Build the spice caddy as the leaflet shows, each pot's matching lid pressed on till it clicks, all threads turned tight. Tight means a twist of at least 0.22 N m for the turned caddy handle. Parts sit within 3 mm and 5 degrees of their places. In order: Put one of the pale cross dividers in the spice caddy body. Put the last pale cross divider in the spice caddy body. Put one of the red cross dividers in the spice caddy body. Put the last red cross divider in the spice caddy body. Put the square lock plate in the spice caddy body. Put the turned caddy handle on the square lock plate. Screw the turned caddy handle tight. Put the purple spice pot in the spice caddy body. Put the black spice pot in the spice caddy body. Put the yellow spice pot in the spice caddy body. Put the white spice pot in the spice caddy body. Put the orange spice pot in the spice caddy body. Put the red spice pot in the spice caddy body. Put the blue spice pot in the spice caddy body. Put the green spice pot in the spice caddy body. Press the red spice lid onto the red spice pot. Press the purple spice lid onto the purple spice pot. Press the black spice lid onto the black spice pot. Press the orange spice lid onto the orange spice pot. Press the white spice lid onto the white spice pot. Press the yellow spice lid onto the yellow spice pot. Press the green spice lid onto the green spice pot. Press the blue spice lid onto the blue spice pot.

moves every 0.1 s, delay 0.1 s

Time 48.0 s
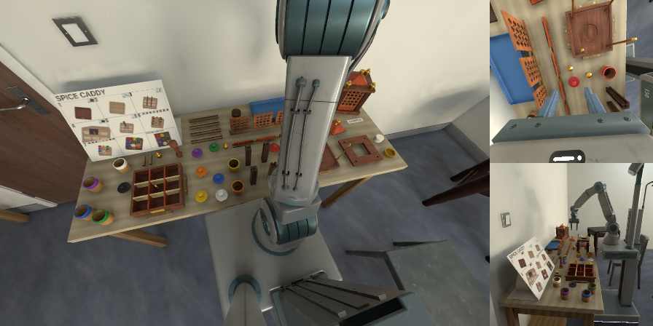C560 R547632378503600500512500401050e521523309 E483560

R466488461499500502500
R470489466
R478492475
R486495484
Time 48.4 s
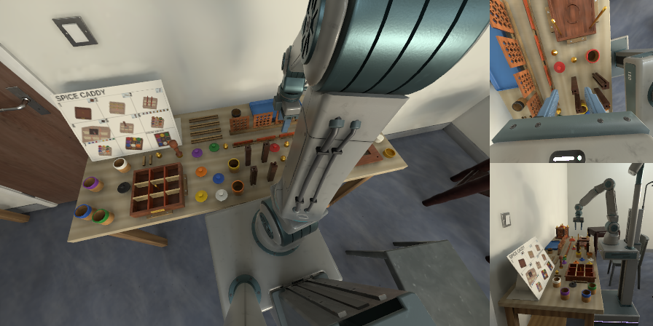C560 R533627362501600500512500401050e525518290 E483560

R493498493
R498499498
hold
hold
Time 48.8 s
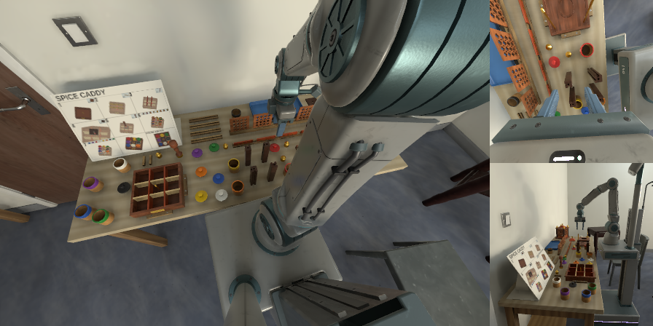C560 R529625358501600500512500401050e527518285 E483560

B496500504
B485500517
B470499537
R500499497 B456498555
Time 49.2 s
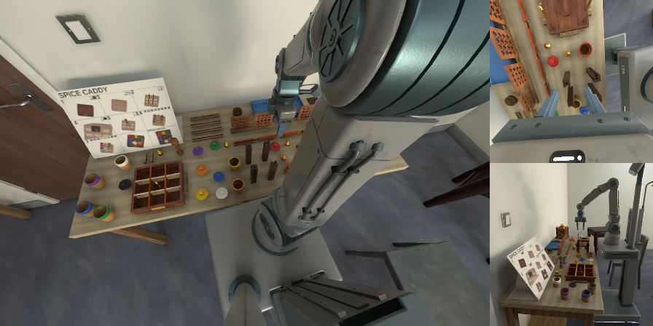C560 R529626357501600499512499401050e527518285 E483560

B447497566
B444496567
R500500500 B447497564
B455498552
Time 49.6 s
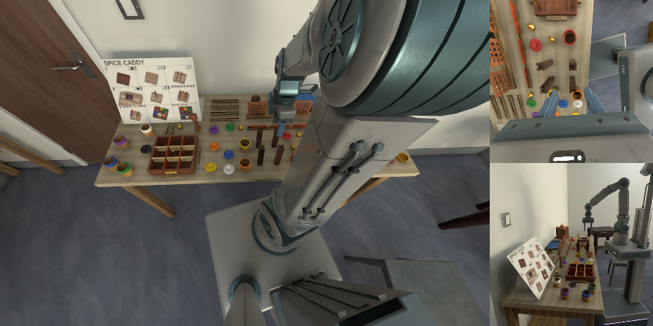C560 R529625358501600500512500401050e527518288 E483560

B469499536
R501501502 B485499519
B497499500
B501499484
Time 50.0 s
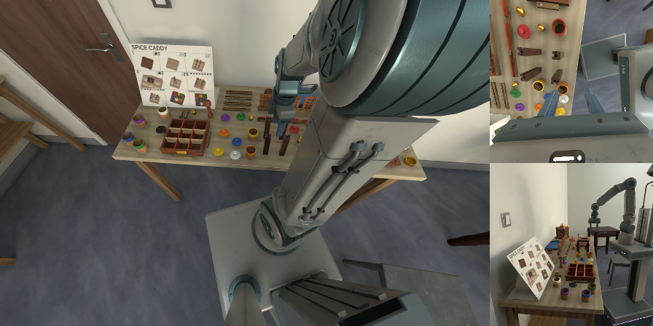C560 R529625358501600500512500401050e527518285 E483560

B501499470
R502499499 B500499459
B500499449
B500499440
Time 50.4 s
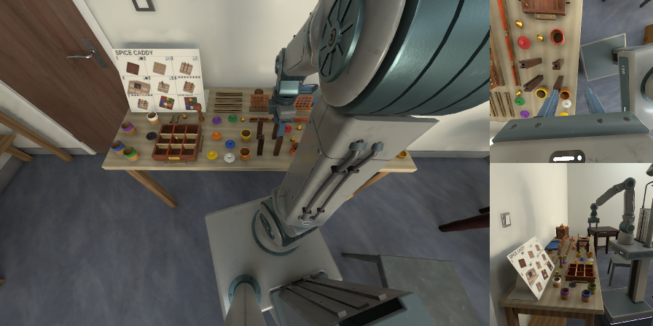C560 R529625358501600500512500401050e526518285 E483560

B500499432
B500499425
R501500500500501500500 B500499420
B499499417
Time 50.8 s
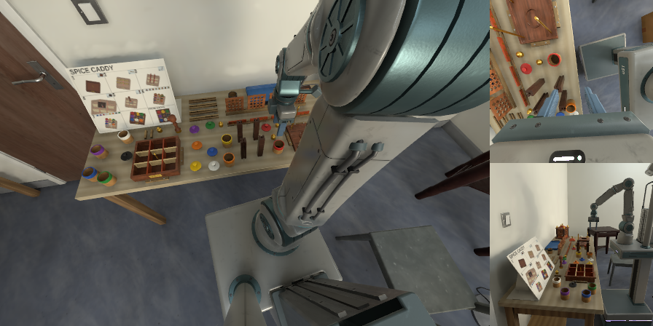C560 R529625358501600500512500401050e526518285 E483560

B499499417
B499499418
B500499421
B500499427
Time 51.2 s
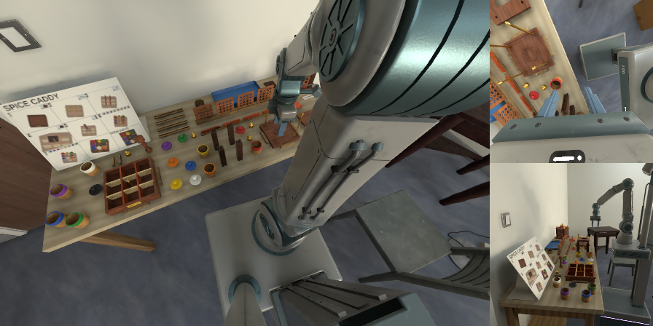C560 R530625358501600500511499401050e526518285 E483560

B500499434
B499499443
R499500500 B499499453
B499499465
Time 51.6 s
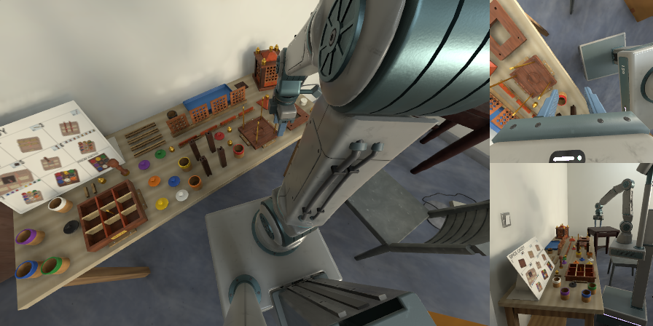C560 R529625358501600500511499401050e527518285 E483560

B500499477
B500499489
R499500500500499500500 B504499504
B513499522
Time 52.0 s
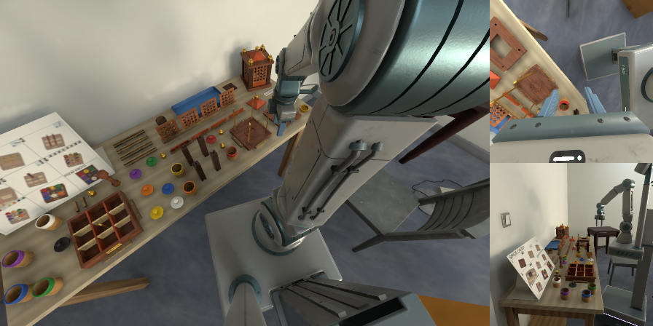C560 R529625358501600500511499401050e527518285 E483560

B526500543
R499501502500500500500 B537502564
R498500501 B544503578
B547504582
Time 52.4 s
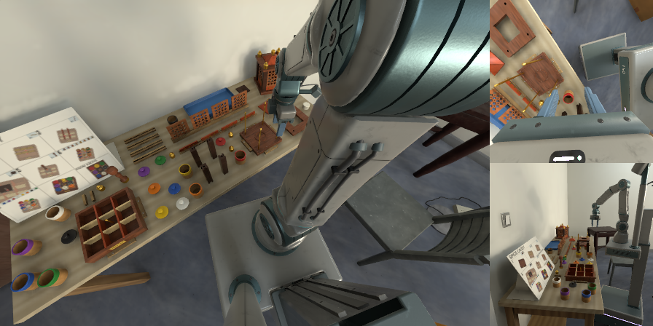C560 R529625358500600500512500401050e528518282 E483560

B547504581
B543504575
B537503563
B527503547
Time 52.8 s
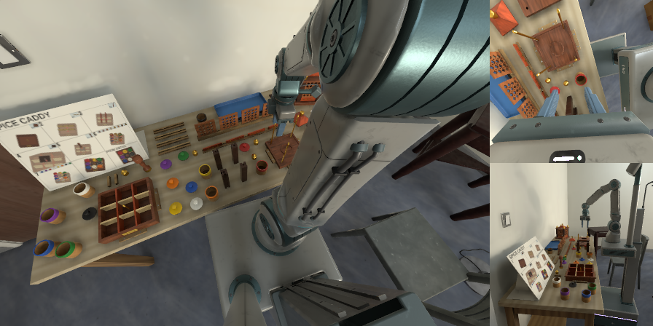C560 R529625358500600500512500401050e528518282 E483560

R501500499 B516502528
hold
R502499499
hold
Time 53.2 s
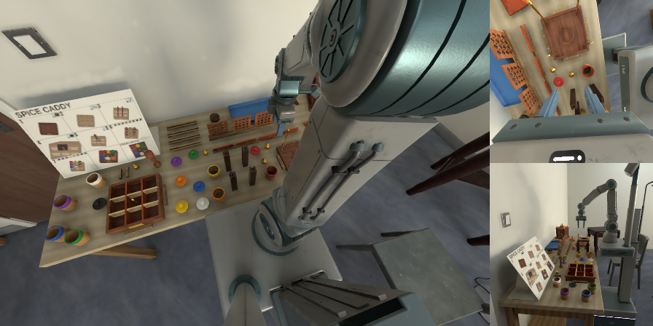C560 R529625358501600500512500401050e527518285 E483560

hold
hold
hold
hold
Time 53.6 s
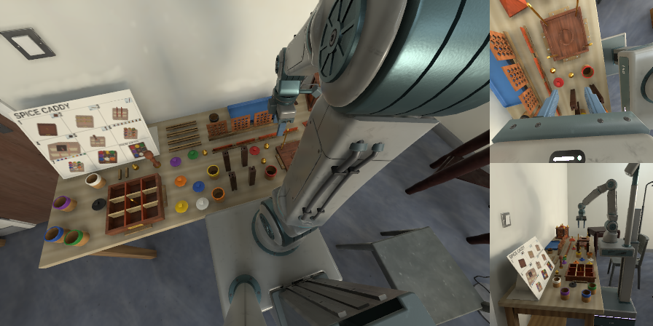C560 R529625358500600500512500401050e527518285 E483560

hold
B500500500 E502500
E519497
E548492
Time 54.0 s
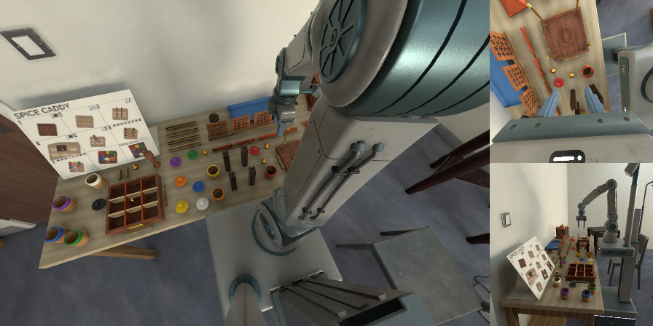C560 R530625358500600500511500401050e527518285 E484560

E578488
E593486
E586487
E558491
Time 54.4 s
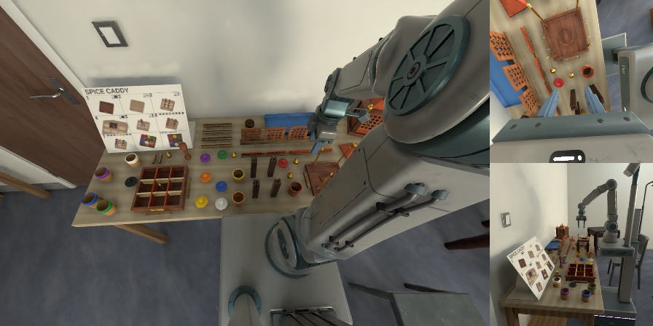C557 R564626343500600500482500402050e541519273 E501557

hold
hold
hold
hold
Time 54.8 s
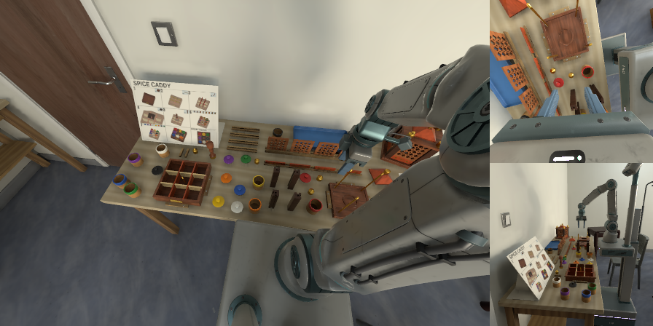C556 R580626332500600500467500406050e546519267 E509556

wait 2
R505502504500497500500
R511505510500493499500
R521509520499487498500
R529513528499482498500
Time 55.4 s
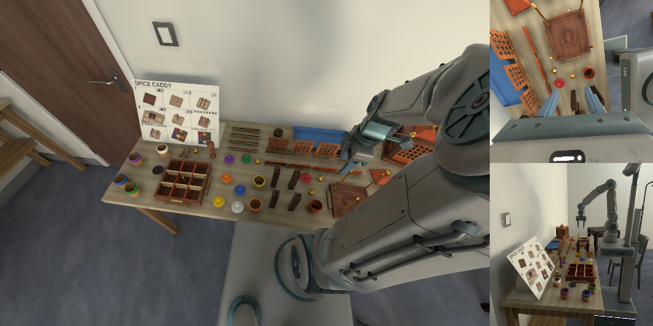C556 R582627333501600500471500404050e546519270 E509556

R536516534500478498500
R540518536500475497536
R541518537501474497500
R540518538501475497500
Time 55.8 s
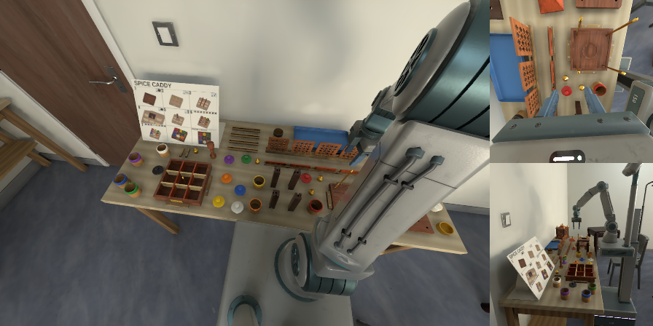C556 R596633346504600499501499400050e549523290 E509556

R540517537501475497500
R540517537501474496500
R540518538502474497500
R540518539502475497500
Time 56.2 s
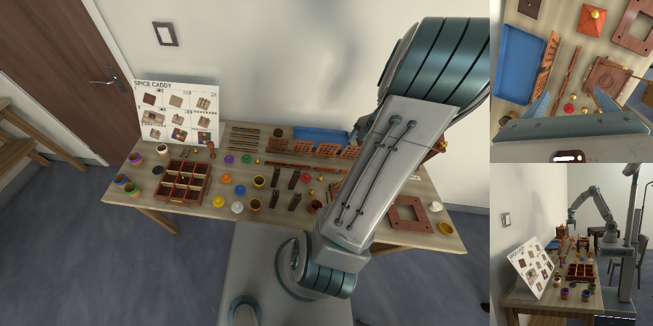C556 R613641361508600502536499407086e558532307 E509556

R540517538503475497500
R539517538503475497500
R539517538503475497500
R539518539503474498500
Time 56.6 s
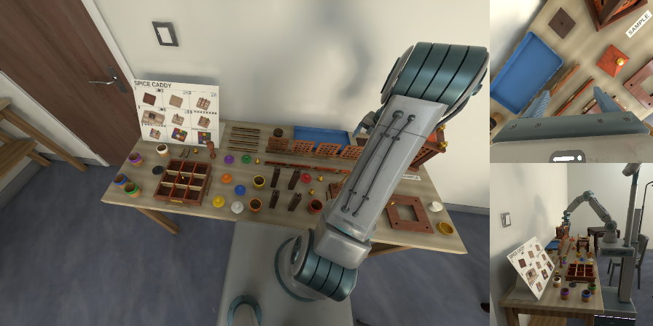C556 R629648377509599508567499426086e572544318 E509556

R539519539503474498500
R538520538503475498500
R537522537503476498500
R535525536503477499500
